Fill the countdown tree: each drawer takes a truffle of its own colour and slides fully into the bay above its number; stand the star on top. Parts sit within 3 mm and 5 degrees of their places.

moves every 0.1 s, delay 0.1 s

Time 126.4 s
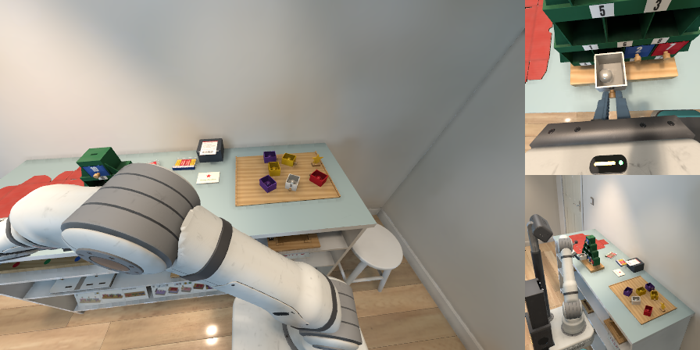C543 R377625322492583555599500514011e467539277

R499501506
R499500506
R499500506
hold
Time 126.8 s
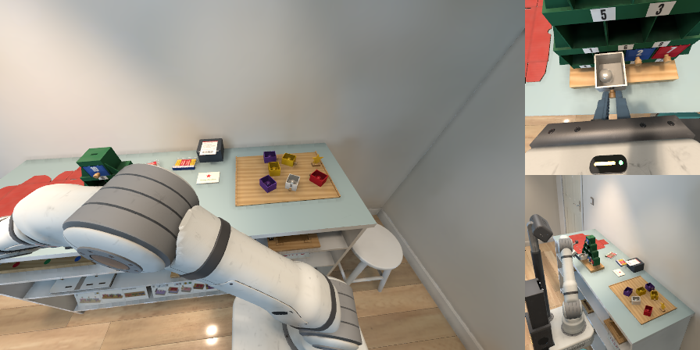C543 R377625324493582556599499514011e466539278

R500500501
R500499500
hold
hold
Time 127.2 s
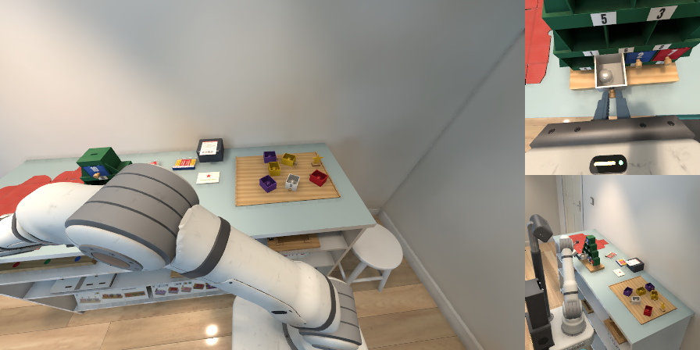C543 R377625325492582556599500514011e466539278

R500500503
R499500508
R498501517
R497501524
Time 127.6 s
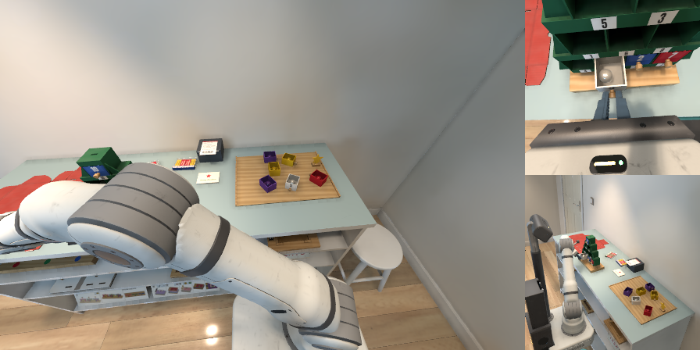C543 R376625328493582556599499514011e465540279

R496500528
R496500526
R497499519
R498499510
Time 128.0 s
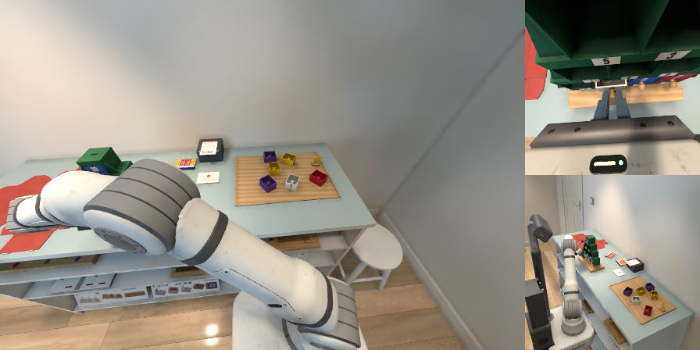C543 R375625338493583556599499514011e464543284

R499499504
hold
hold
R501500501500501500513
hold
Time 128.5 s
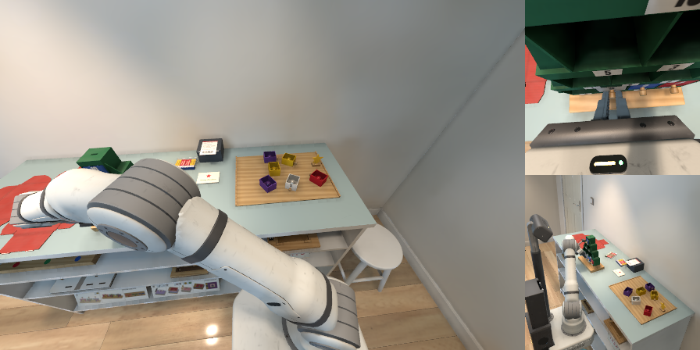C543 R375625339493582556599500514011e464543284

hold
hold
R500499496
R501498490
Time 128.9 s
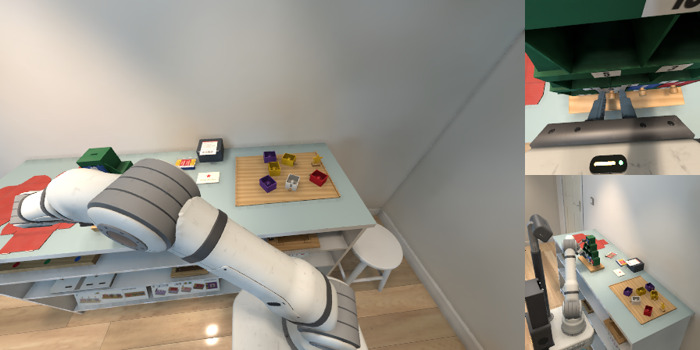C543 R375625339493582556599500513024e464543284

R508494484500502500500
R518490479500507500500
R533485481500516500500
R549482487500526500500
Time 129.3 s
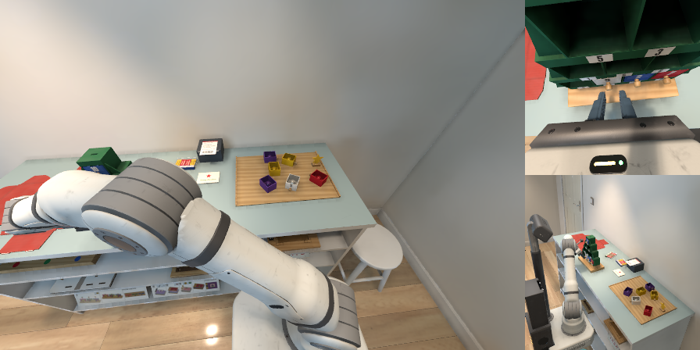C543 R380622332496582556600500507024e467538280

R561481498500532500500
R567481505500536499500
R568483510499537499500
R567484515499538499500
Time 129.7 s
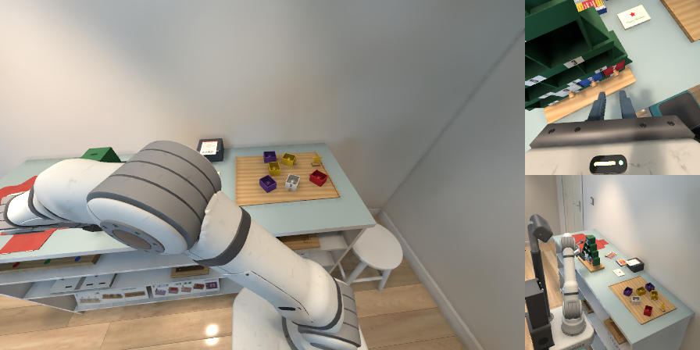C543 R403615332521582553593500464024e477531281

R566486520500539500500
R564489524500539499500
R563492528500539499500
R561494532500539500500
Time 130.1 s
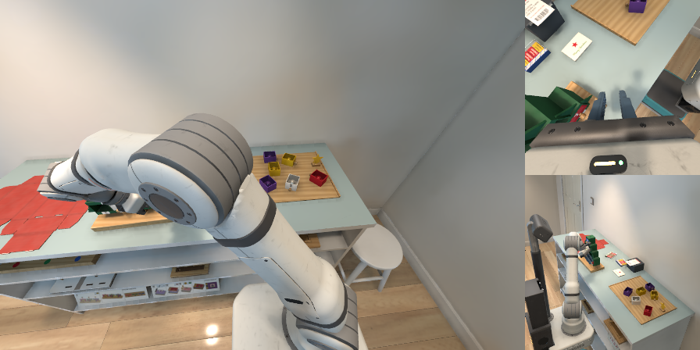C543 R429610340544583535563500422024e485527287

R560496536500539500500
R558498538499538499500
R557501540499538499500
R556504541500538500500
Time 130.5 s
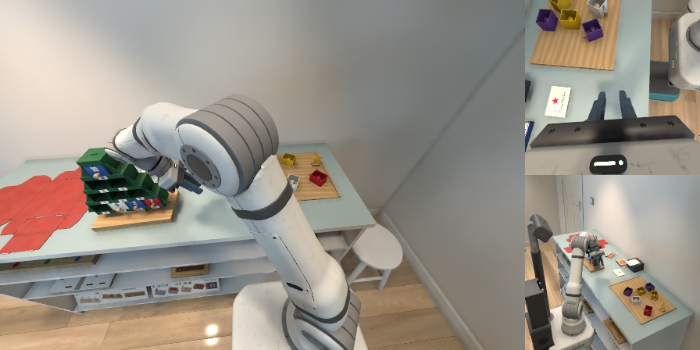C543 R453609354556583507514499401024e492528299

R555506542501537500500
R554508542500537500500
R553510542500537499500
R553513543500536499500
